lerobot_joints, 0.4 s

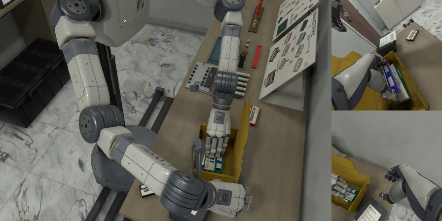R joints 50 34 -6 52 70 -86 -19, 662 -370 260, -16 51 -85, 95 31 0, 50, tips 15 15 124, 21 79 125, 4 79 125, -12 80 122, -27 82 109. L joints 73 6 -104 72 80 -34 -3, 531 -142 109, 0 0 -100, -30 95 0, 96, tips 15 16 122, 21 -102 125, 4 -100 126, -13 -99 121, -27 -96 107. Torso joints 817. Base. Camera 720 -780 986, -34 58 -74, 86 51 0
{"right_j1.pos": 50.5, "right_j2.pos": 34.0, "right_j3.pos": -5.7, "right_j4.pos": 52.1, "right_j5.pos": 70.3, "right_j6.pos": -85.8, "right_j7.pos": -19.2, "right_grip.pos": 52, "right_thumb_x.pos": 15.0, "right_thumb_y.pos": 14.7, "right_thumb_z.pos": 124.3, "right_index_x.pos": 21.0, "right_index_y.pos": 79.3, "right_index_z.pos": 125.3, "right_middle_x.pos": 4.1, "right_middle_y.pos": 79.2, "right_middle_z.pos": 125.3, "right_ring_x.pos": -12.4, "right_ring_y.pos": 80.2, "right_ring_z.pos": 121.7, "right_little_x.pos": -27.5, "right_little_y.pos": 82.1, "right_little_z.pos": 109.3, "left_j1.pos": 73.0, "left_j2.pos": 5.6, "left_j3.pos": -103.6, "left_j4.pos": 71.9, "left_j5.pos": 79.9, "left_j6.pos": -33.6, "left_j7.pos": -3.2, "left_grip.pos": 100, "left_thumb_x.pos": 15.0, "left_thumb_y.pos": 15.6, "left_thumb_z.pos": 121.8, "left_index_x.pos": 20.5, "left_index_y.pos": -102.1, "left_index_z.pos": 125.3, "left_middle_x.pos": 4.1, "left_middle_y.pos": -100.1, "left_middle_z.pos": 125.9, "left_ring_x.pos": -12.8, "left_ring_y.pos": -99.5, "left_ring_z.pos": 121.5, "left_little_x.pos": -27.4, "left_little_y.pos": -96.0, "left_little_z.pos": 106.6, "t1.pos": 817.4, "forward.pos": 0.0, "left.pos": 0.0, "turn_left.pos": 0.0}

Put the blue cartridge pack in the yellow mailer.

{"right_j1.pos": 50.4, "right_j2.pos": 34.0, "right_j3.pos": -5.7, "right_j4.pos": 52.2, "right_j5.pos": 70.3, "right_j6.pos": -85.8, "right_j7.pos": -19.1, "right_grip.pos": 52, "right_thumb_x.pos": 15.2, "right_thumb_y.pos": 14.1, "right_thumb_z.pos": 124.4, "right_index_x.pos": 20.9, "right_index_y.pos": 79.6, "right_index_z.pos": 125.3, "right_middle_x.pos": 4.1, "right_middle_y.pos": 79.4, "right_middle_z.pos": 125.4, "right_ring_x.pos": -12.4, "right_ring_y.pos": 80.0, "right_ring_z.pos": 121.7, "right_little_x.pos": -27.7, "right_little_y.pos": 81.9, "right_little_z.pos": 109.0, "left_j1.pos": 68.2, "left_j2.pos": 3.6, "left_j3.pos": -103.7, "left_j4.pos": 65.7, "left_j5.pos": 80.4, "left_j6.pos": -31.1, "left_j7.pos": -8.3, "left_grip.pos": 91, "left_thumb_x.pos": 15.0, "left_thumb_y.pos": -2.3, "left_thumb_z.pos": 126.6, "left_index_x.pos": 20.1, "left_index_y.pos": -96.7, "left_index_z.pos": 126.4, "left_middle_x.pos": 4.2, "left_middle_y.pos": -98.5, "left_middle_z.pos": 126.0, "left_ring_x.pos": -12.6, "left_ring_y.pos": -97.8, "left_ring_z.pos": 121.7, "left_little_x.pos": -27.4, "left_little_y.pos": -96.6, "left_little_z.pos": 106.6, "t1.pos": 817.4, "forward.pos": 0.0, "left.pos": -0.2, "turn_left.pos": 0.0}
